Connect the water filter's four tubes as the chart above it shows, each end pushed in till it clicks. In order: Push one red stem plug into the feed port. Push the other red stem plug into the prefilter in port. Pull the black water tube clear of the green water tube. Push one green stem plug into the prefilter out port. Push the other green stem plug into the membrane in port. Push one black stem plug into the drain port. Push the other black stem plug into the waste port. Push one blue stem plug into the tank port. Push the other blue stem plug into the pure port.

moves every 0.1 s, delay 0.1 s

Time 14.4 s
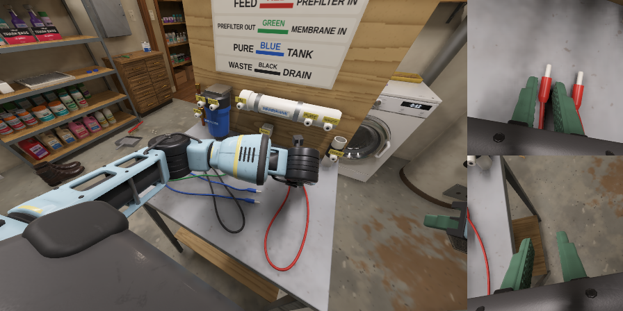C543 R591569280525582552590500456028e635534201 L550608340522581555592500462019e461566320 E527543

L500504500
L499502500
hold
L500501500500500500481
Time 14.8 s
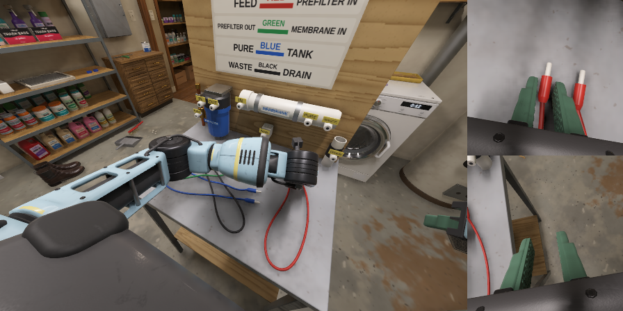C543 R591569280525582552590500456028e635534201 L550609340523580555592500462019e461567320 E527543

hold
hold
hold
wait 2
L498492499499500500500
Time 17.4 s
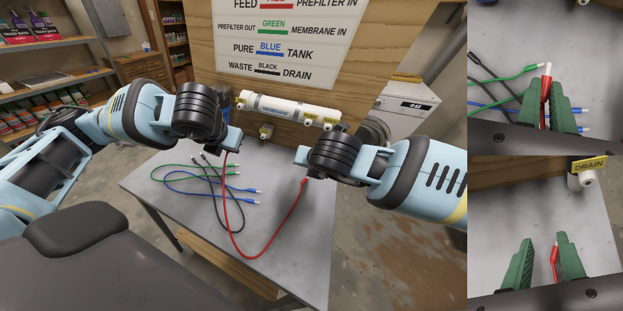C543 R560592336526575561592500462028e605543253 L497576338523582553592500460011e411551321 E527543

R500520499
R501511500
hold
hold
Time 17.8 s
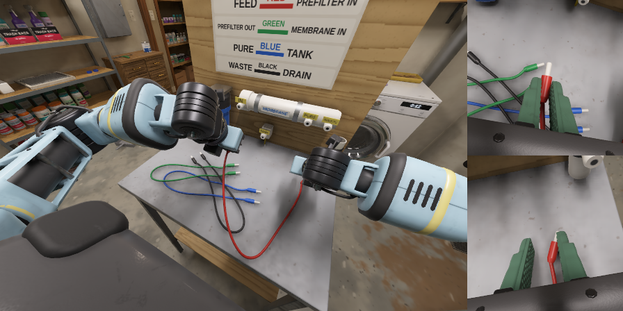C543 R560599336525574562592500462028e605548253 L497576338523582553592500460011e411551321 E527543

hold
R500502499499505501494
R500504499498511502500
R500507499497515502500
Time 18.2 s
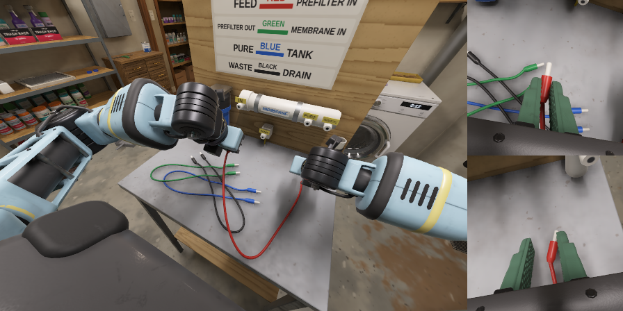C543 R560600336528575560590501457028e604549254 L497576338523582553592500460011e411551321 E527543

R501508499496517502500
R501508498495518503500
R500509498496517503500
R500513499497514502500
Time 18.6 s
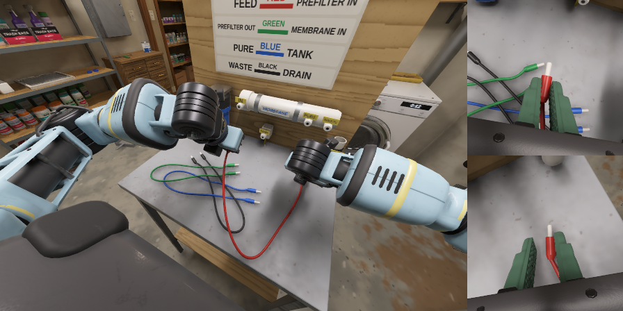C543 R560603336538580546576501435022e597551258 L497576338523582553592500460011e411551321 E527543

R500514499498510501500
R500513499499505501500
R500510500
R500505500
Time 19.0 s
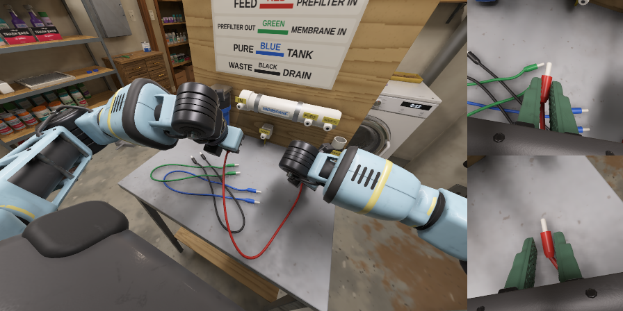C543 R560609335542582539568500427022e592555261 L497576338523582553592500460011e411551321 E527543

R500501500500500500500
hold
R500501500500500500478
hold
hold
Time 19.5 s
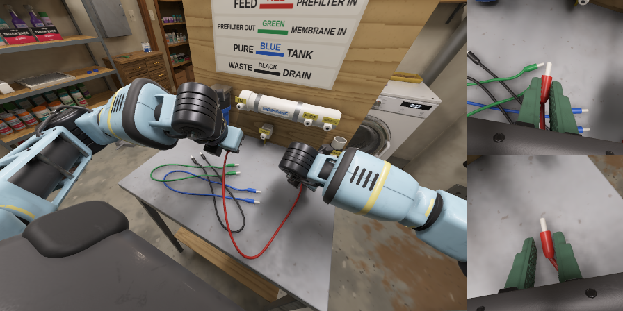C543 R560609335542582539568500427020e592555261 L497576338523582553592500460011e411551321 E527543

hold
hold
hold
R500491498499498500500 L502498501
R499480496499495500500 L504496503500501500500
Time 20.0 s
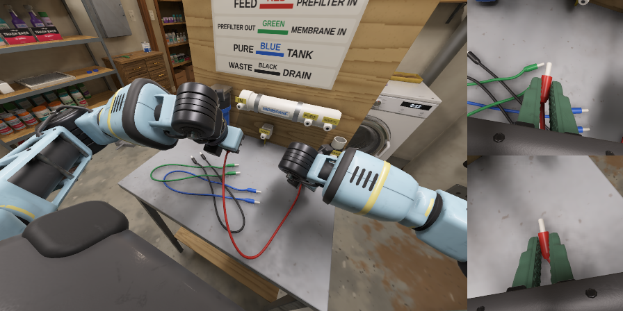C543 R560609335542582539568500427011e592555261 L497576338523582553592500460011e411551321 E527543

R498469494500493500500e512480495 L506493505
R498464492500491500500e515476493 L507492506500502500500
R498458489500490500500 L508491506
R497454486499490501500 L509490507500502500500
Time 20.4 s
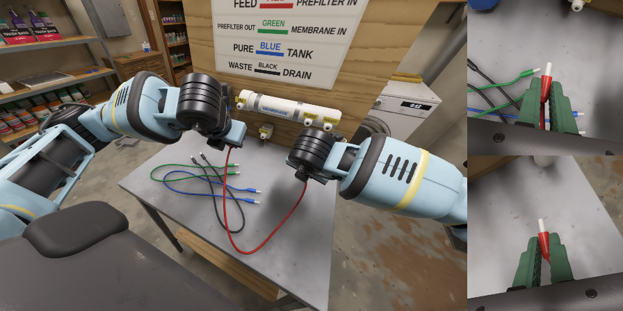C543 R560595332537582544576500435011e597548259 L499573341524582552591500458011e413550322 E527543

R496451485500490501500 L510490508500502500500
R496454486500490500500 L509491507500502500500
R497459488500491500500 L508491506500502500500
R497466489499493500500 L507491506500502500500
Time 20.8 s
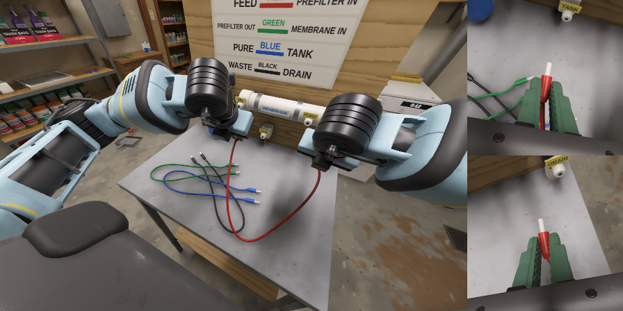C543 R558574326530582549585500448011e603537254 L503568344525582552590500456011e417548323 E527543

R498475492499495500500 L506493505
R499483495500496500500 L505495504500501500500
R500491497 L503497503
R500497499
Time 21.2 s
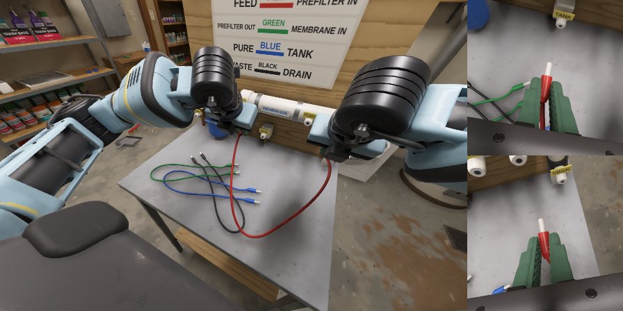C543 R558565323526582551589500454011e606532252 L506566346526582551589500454011e419547324 E527543

hold
hold
R500500500
hold
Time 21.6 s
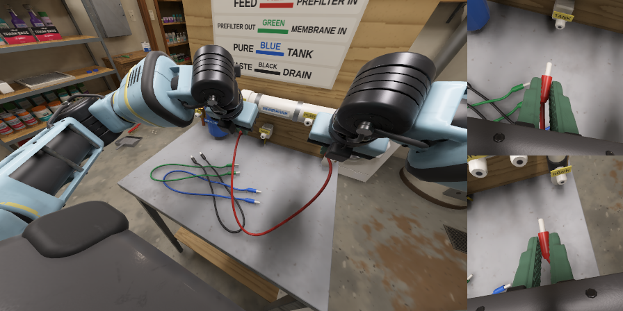C543 R558564323526582551589500454011e606532252 L506565346526582551589500454011e419546324 E527543

hold
hold
hold
hold
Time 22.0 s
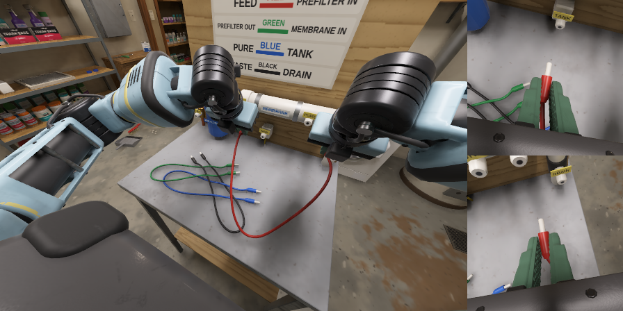C543 R558564323526582551589500454011e606532252 L506565346526582551589500454011e419546324 E527543

hold
hold
hold
hold
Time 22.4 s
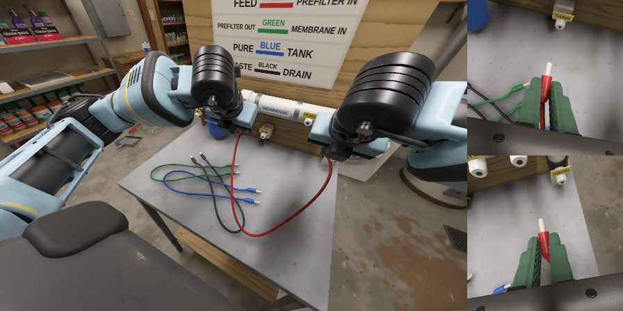C543 R558564323526582551589500454011e606532252 L506565346526582551589500454011e419546324 E527543

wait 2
B500502500
B499506500
B499510500
B499513499
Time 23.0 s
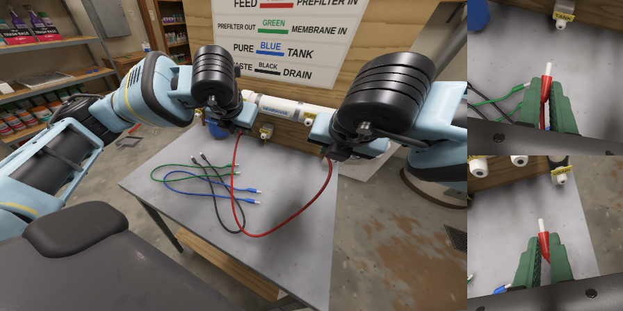C543 R558564323526582551589500454011e605532252 L506565346526582551589500454011e419546324 E527543

B498517499
B497521499
B497524499
B497526499
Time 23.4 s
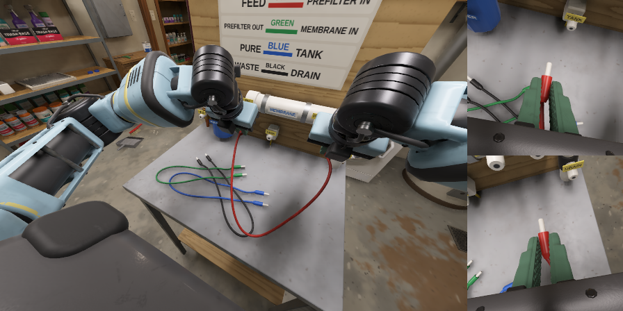C543 R558564323526582551589500454011e605532252 L506565346526582551589500454011e419546324 E527543

B497529499
B496531499
B496533499
B496535499
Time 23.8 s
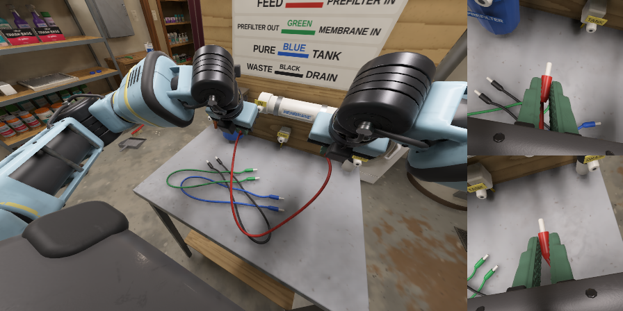C543 R558564323526582551589500454011e606531252 L506565346526582551589500454011e419546324 E527543

B496537499
B496538499
B496538498
B495538498
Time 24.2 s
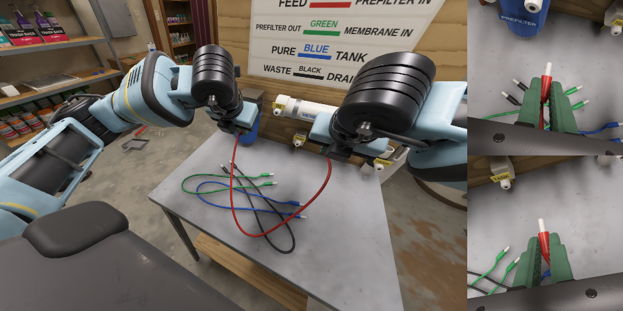C543 R558564323526582551589500454011e606532252 L506565346526582551589500454011e419546324 E527543

B495538499
B496537499
B496537499
B496536498
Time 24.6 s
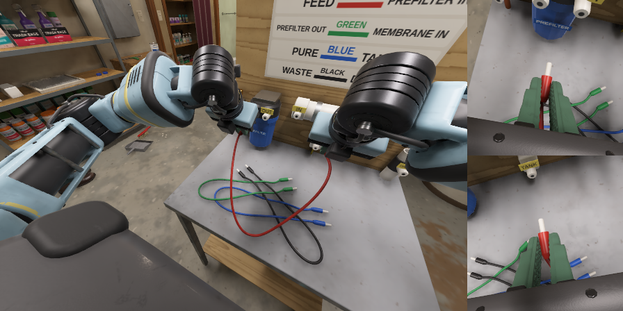C543 R558564323526582551589500454011e606532252 L506565346526582551589500454011e419547324 E527543

B496533498
B496531499
B497529499
B497526499
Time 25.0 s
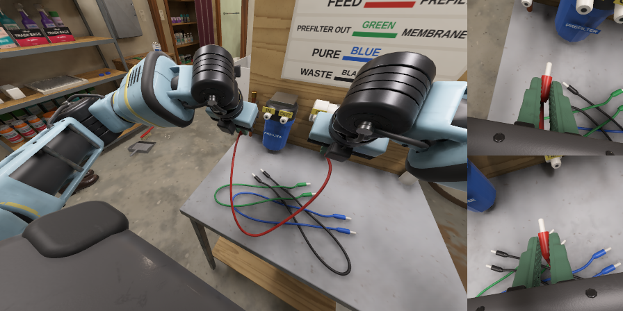C543 R558564323526582551589500454011e606532252 L506565346526582551589500454011e419546324 E527543

B497523499
B498520500
B498517500
B498513499
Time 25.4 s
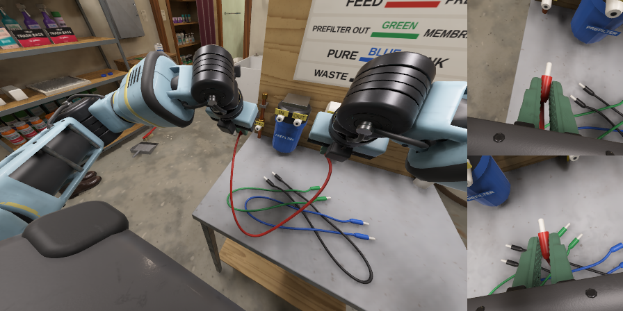C543 R558564323526582551589500454011e606532252 L506565346526582551589500454011e420547324 E527543

B499509499
B500506500
hold
hold
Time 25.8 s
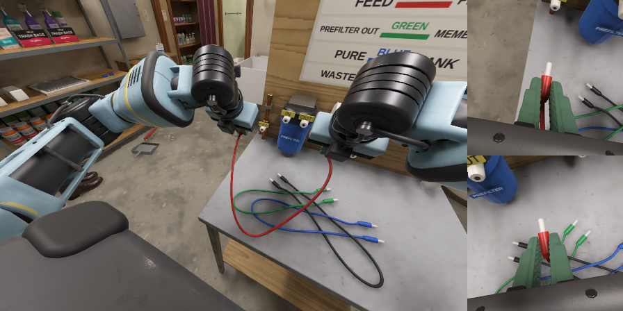C543 R558564323526582551589500454011e606532252 L506565346526582551589500454011e419547324 E527543

hold
hold
hold
hold
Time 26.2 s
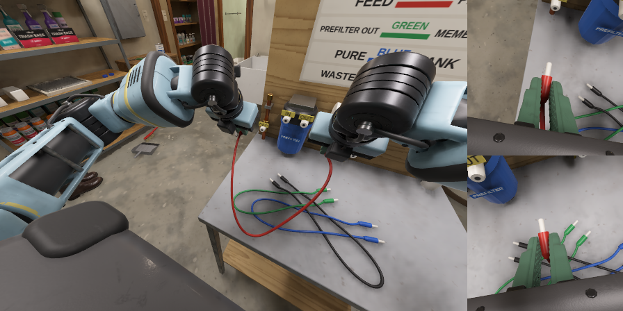C543 R558564323526582551589500454011e606532252 L506565346526582551589500454011e419547324 E527543

hold
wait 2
E490500
E465500
E432500
